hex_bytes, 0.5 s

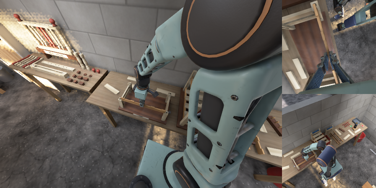R 9 556 338, 0 100 0, -33 0 -95, 7. Base. Camera 712, 0 80 61, 100 0 0

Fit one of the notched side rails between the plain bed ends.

7FF7F7957800800800FFF800800800
